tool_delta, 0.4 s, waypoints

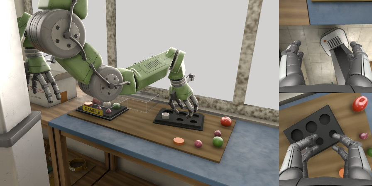R 198 380 868, 29 91 28, 69 0 -72, 37, tips 18 -27 146, 18 27 146, -18 27 146, -18 -27 146. L -369 296 809, 5 100 1, 84 -3 -54, 126, tips 18 74 147, 18 -74 147, -18 -74 147, -18 74 147. Base. Camera 455, 1 33 94, 100 -2 0

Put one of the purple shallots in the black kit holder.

R521649512488500526499t500500500i500500500m500500500r500500500 L500500500 B500500500
